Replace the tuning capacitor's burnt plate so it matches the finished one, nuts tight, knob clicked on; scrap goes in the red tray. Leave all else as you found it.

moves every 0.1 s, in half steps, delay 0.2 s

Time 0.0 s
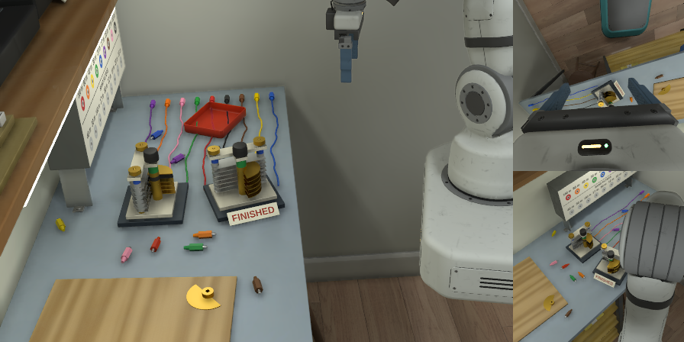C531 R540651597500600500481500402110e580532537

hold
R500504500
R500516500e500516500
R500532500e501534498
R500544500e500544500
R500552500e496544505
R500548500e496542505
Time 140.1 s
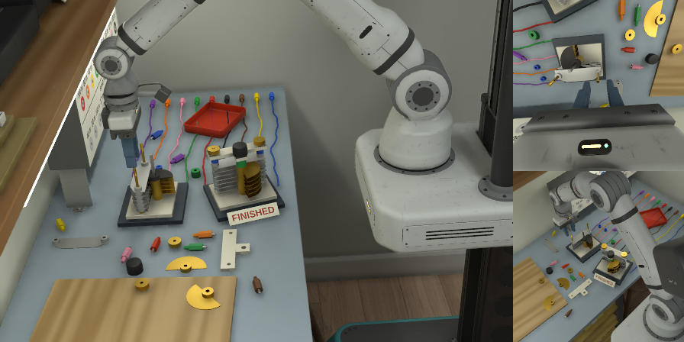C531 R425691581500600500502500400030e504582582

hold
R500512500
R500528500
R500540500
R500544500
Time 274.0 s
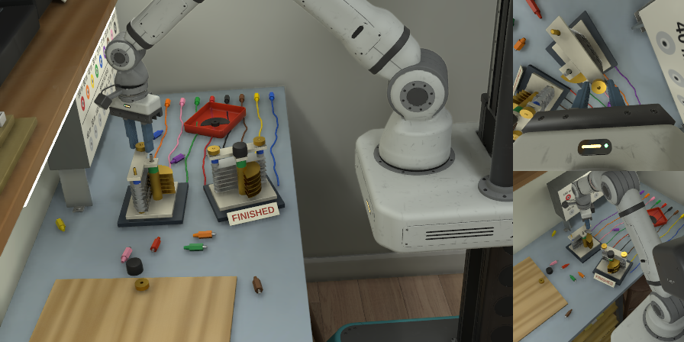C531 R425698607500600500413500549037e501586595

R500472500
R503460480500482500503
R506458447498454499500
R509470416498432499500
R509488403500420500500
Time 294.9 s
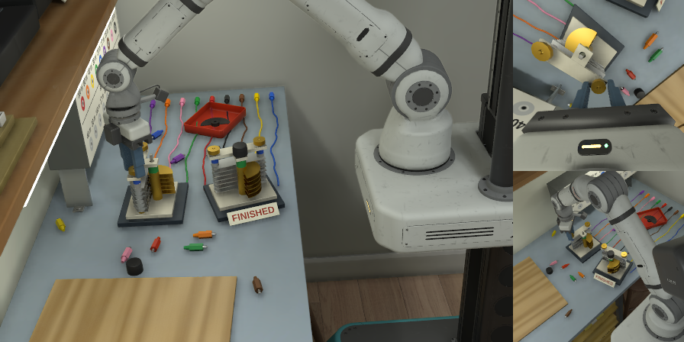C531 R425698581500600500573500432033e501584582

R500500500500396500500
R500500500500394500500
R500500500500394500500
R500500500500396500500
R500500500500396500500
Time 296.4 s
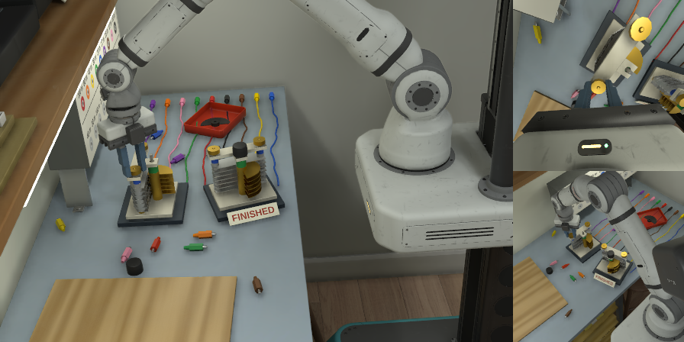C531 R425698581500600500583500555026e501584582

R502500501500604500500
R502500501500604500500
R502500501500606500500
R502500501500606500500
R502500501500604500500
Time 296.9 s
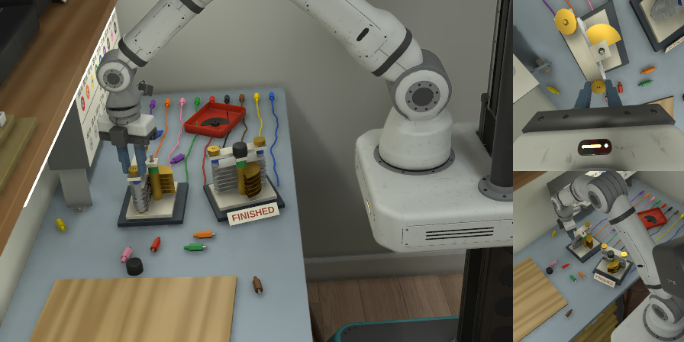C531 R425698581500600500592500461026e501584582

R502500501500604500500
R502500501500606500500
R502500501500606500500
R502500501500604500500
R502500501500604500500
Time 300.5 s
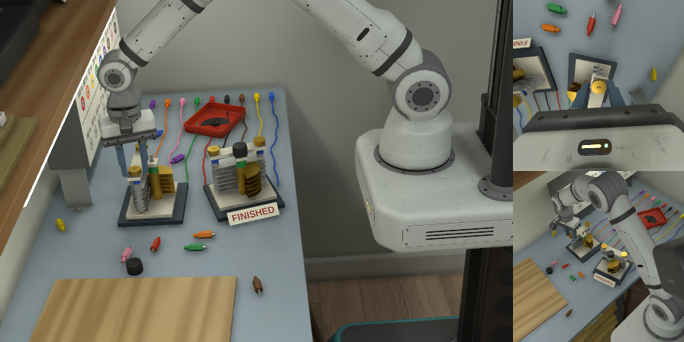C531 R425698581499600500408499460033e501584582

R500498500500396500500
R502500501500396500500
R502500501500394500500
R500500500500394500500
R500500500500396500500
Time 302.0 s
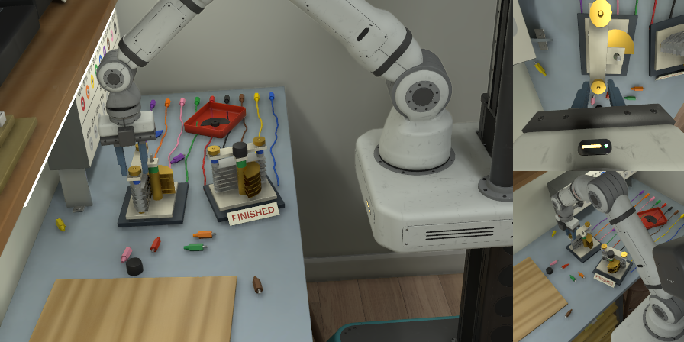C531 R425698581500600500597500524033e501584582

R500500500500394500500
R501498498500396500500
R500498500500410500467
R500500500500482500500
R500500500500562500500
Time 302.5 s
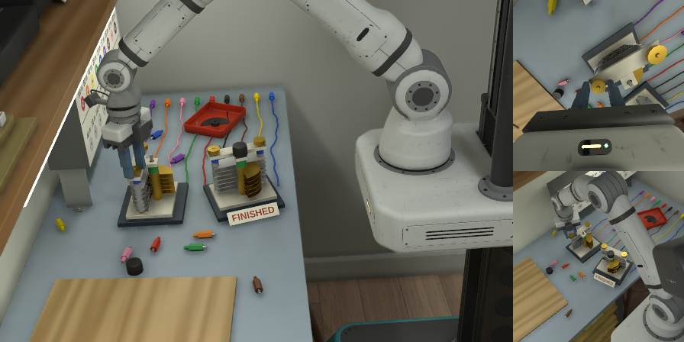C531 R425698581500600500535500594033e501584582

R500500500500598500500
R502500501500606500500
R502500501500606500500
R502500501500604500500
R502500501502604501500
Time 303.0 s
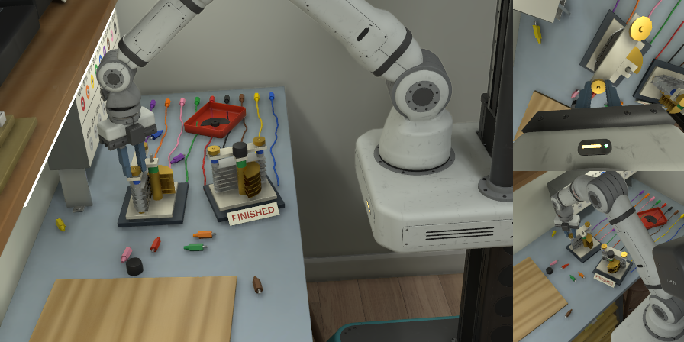C531 R425698581500600500583500555025e501584582

R502500501502606501500
R502500501500606500500
R502500501500604500500
R502500501500604500500
R502500501500604500500
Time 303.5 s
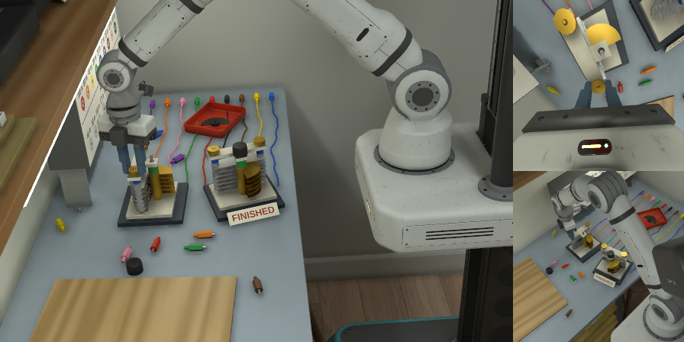C531 R425698581500600500592500460025e501584582

R502500501500604500500
R502500501500606500500
R502500501500606500500
R502500501500604500500
R502500501500604500500
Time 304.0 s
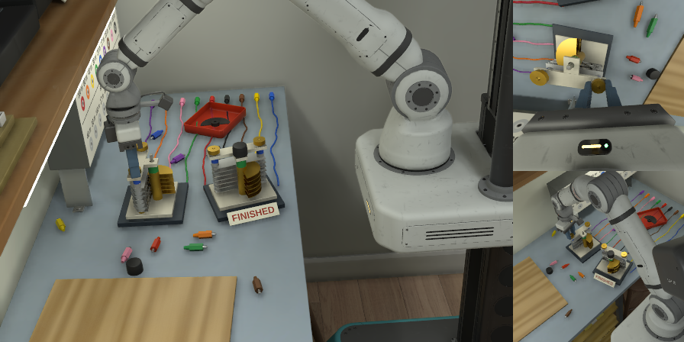C531 R425698581500600500517500402025e501584582

R502500501500604500500
R502500501500606500500
R502500501500606500500
R502500501500604500500
R502500501500604500500
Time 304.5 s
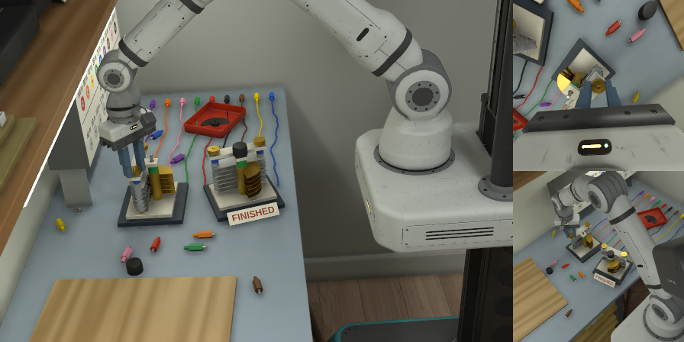C531 R425698581500600500427500431025e501584582

R502500501500604500500
R502500501500606500500
R502500501500606500500
R500500500500472500500
hold
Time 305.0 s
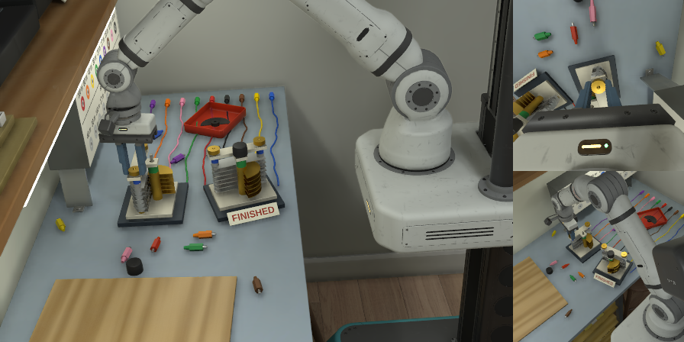C531 R425698581500600500402500522025e501584582

hold
hold
hold
R500508500
R500516500500506500500
R500518500500534500500
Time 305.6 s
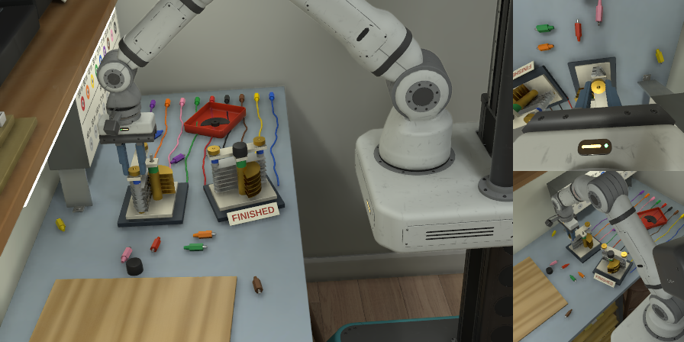C531 R425698581500600500400500500025e501584582

R500518500500568500500
R500518500500584500500
R500516500500582500500
R500510500500554500500
R500502500
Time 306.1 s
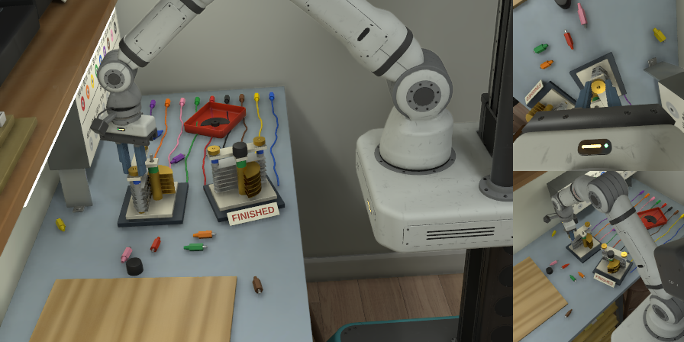C531 R425698581499600500408499538025e501585582

R500500500
hold
hold
R500500500500506500513
hold
hold
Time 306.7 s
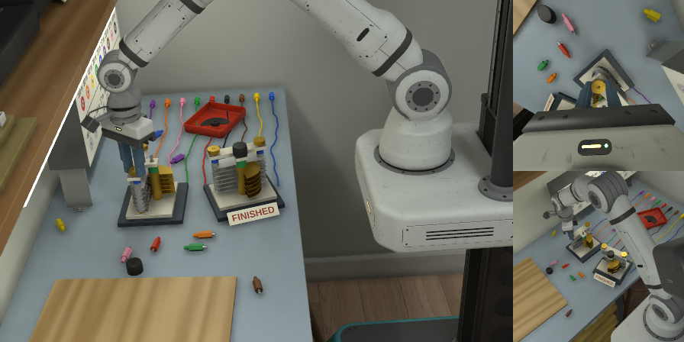C531 R425698581499600500418499557025e501584582

hold
hold
hold
R500490500
R500472500
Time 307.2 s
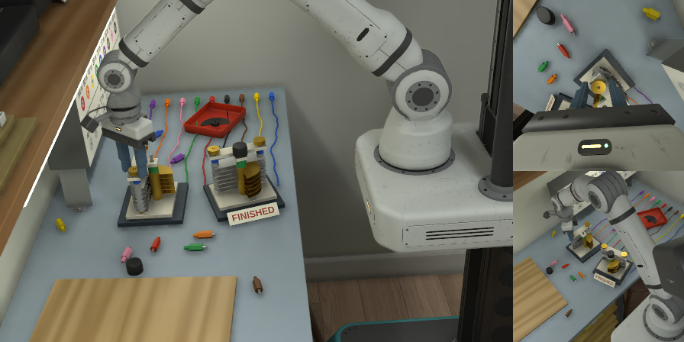C531 R425698581499600500419499559038e501584582

R502460484500488500510
R504460455500466500500
R502486429500448500500
R503522414501438498500
R505550410501436498500
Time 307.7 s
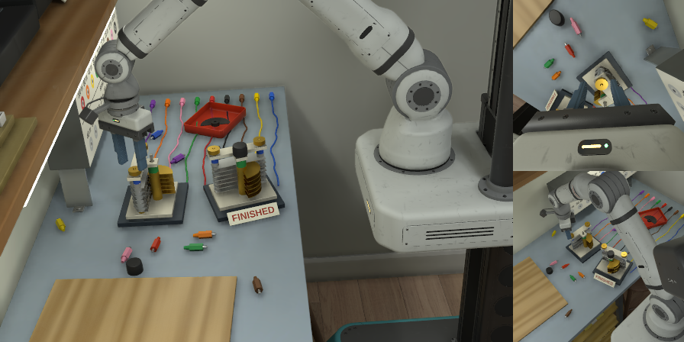C531 R425691577499600500413499549048e504581580

R504562412498438499500
R505566417498440499500
R503568420500442500500
R504566425500446500500
R503562433498452499500
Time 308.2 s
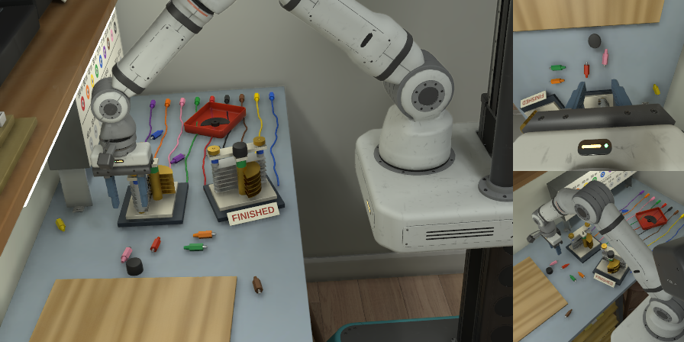C531 R427704553500600500400500493048e499588568

R503554452498464499500
R502542471499480502500
R502526488499492502500
R501510496
R500502500
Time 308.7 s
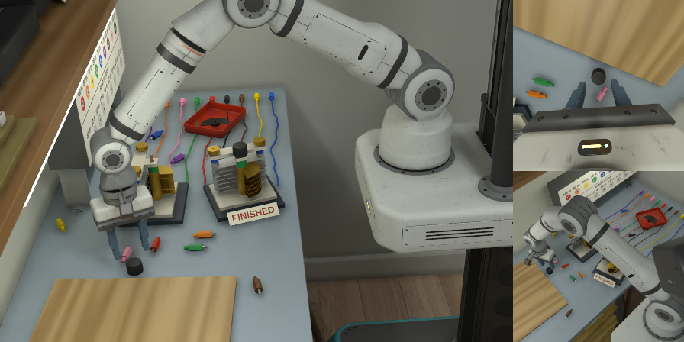C531 R428720538500600500410500456048e494598558

R500500500500500500500
hold
R500508500
R502524501
R502534501
R500536500
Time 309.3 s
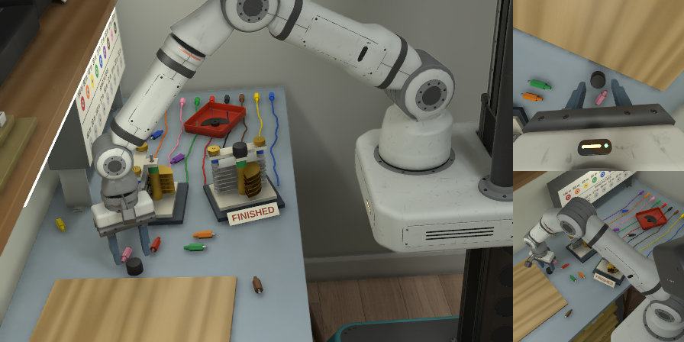C531 R428722537500600500411500455048e493599557

R500524500
R500512500
hold
hold
hold
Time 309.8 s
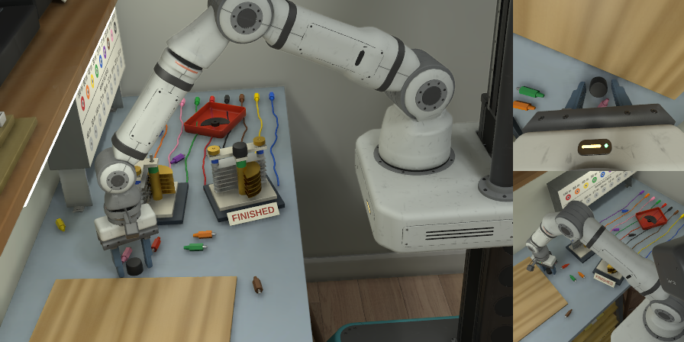C531 R428729537500600500411500455048e490603557

hold
R500498500500500500460
R500498500500500500460
R500500500500500500460
R502500501500500500463
hold
R500500500
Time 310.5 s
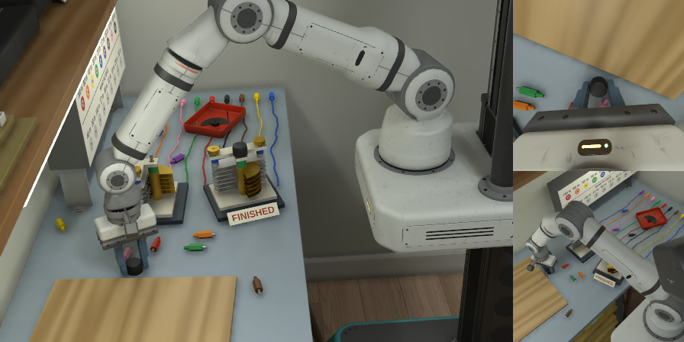C531 R428729537500600500411500455032e490603557

hold
hold
R500484500
R501464503500498500500
R502442513500490500500
R503428527500482500500
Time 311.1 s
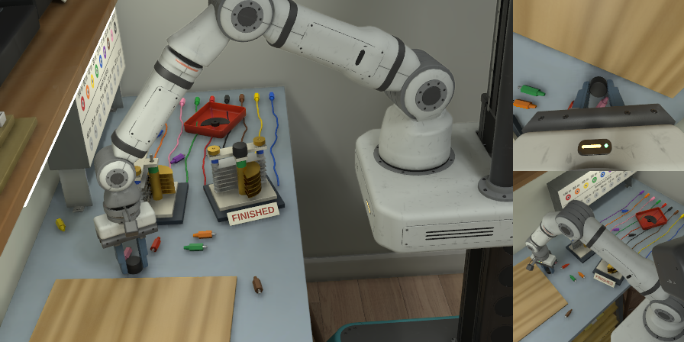C531 R428727537500600500411500455031e491602557

R505420544501470498500
R506422560501460498500
R507428569500452500500
R508432573500448500500
R508436577501446498500
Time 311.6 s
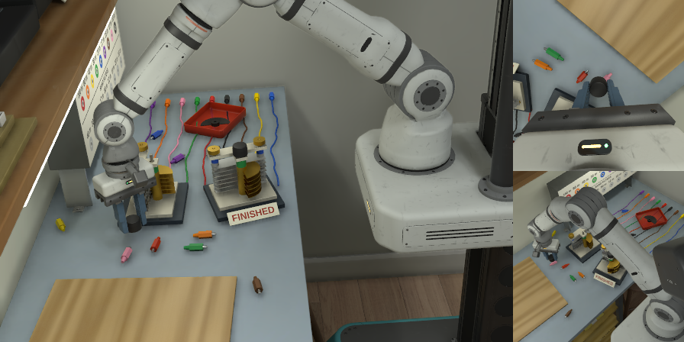C531 R429707548500600500426500433031e498590564

R507442581501444498500
R507452586500440500500
R508462590500436500500
R508474594500434500500
R508484594502434501500
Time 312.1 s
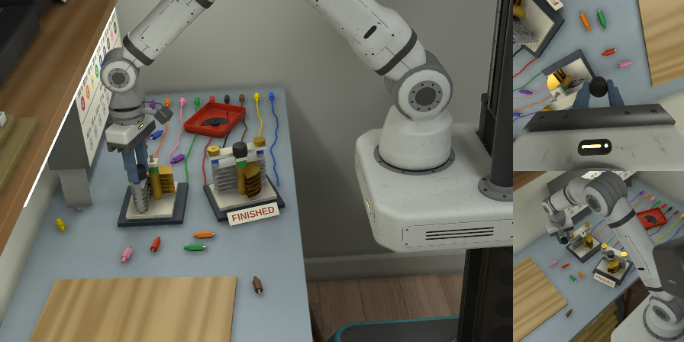C531 R430691571500600500471500404031e506580576

R508496584503442499500
R506504566503452499500
R504514542500468500500
R503518522500482500500
R501512509
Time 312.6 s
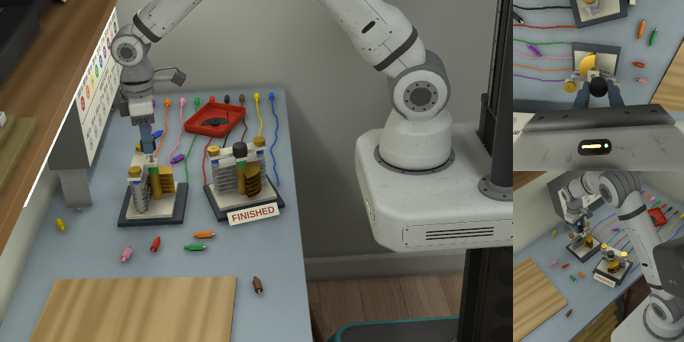C531 R432689592500600500523500403031e509577586

hold
hold
R500500500
hold
R500504500499500502500
R500508500
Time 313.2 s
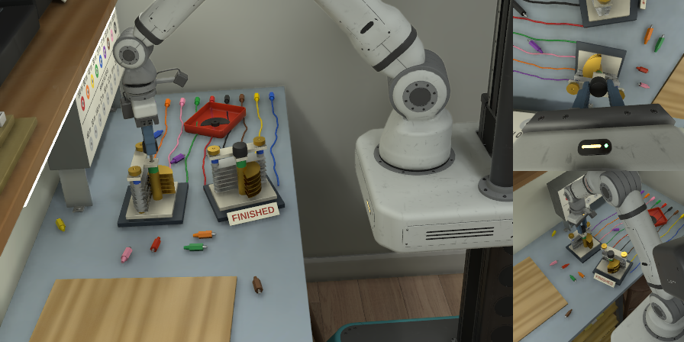C531 R432692594500600501528500404031e508578588

R500510500
R500510500
R500510500
R500510500
R500510500
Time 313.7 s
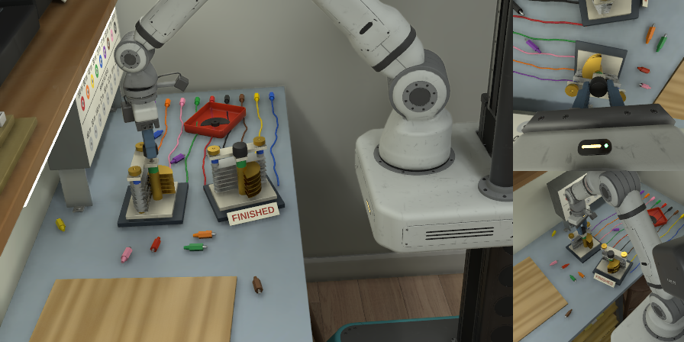C531 R432694594499600500528500404031e507579588

R500510500
R500510500
R500508500
R502504501
R502502501
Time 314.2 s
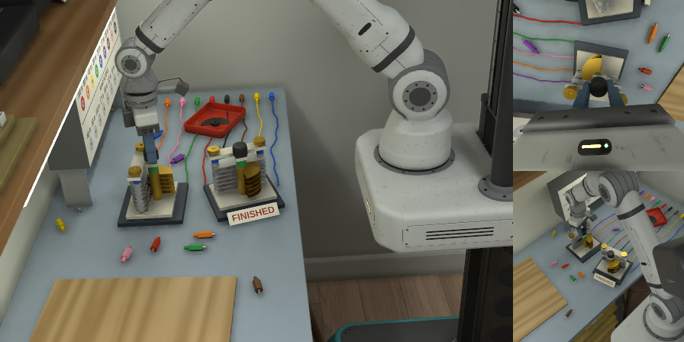C531 R432697594499600500528500404031e506580588

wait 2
R500506500
R500510500
R500512500
R500516500
R500518500
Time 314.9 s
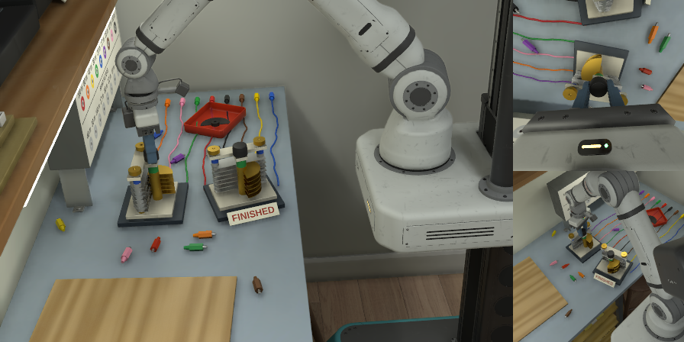C531 R432697594499600500528501404031e505580588

R502520501
hold
hold
R502514501
R502508501
R502502501
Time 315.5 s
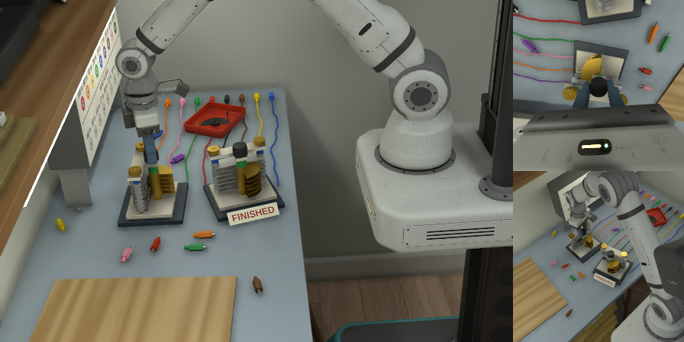C531 R432697594499600500528500404031e505581588

R502498501
hold
R502496501
hold
hold
R502498501
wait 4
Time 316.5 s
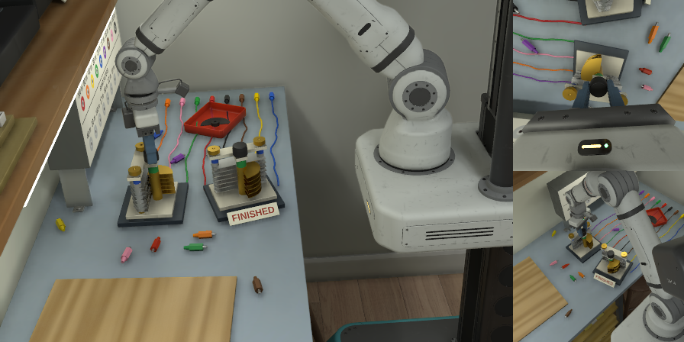C531 R432697594499600500528500404031e505580588

hold
hold
hold
R500500500500500500514
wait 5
R502494501
